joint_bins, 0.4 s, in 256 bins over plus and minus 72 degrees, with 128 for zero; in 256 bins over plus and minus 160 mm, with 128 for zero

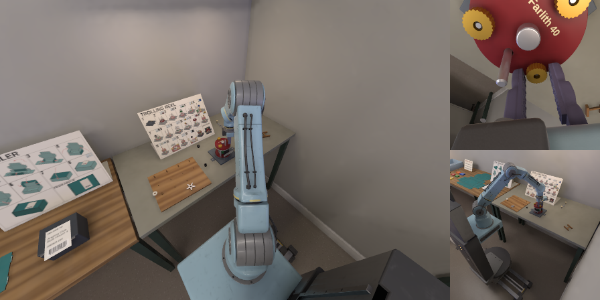R joints 36 42 5 93 -19 53 -102, 529 -303 916, 0 0 -100, 86 -51 0, 25. Torso joints 520. Base. Camera 5 135 1511, 57 -44 -70, -61 -79 0

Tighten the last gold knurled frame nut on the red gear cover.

143 131 149 126 107 132 59 87 128 128 128 128
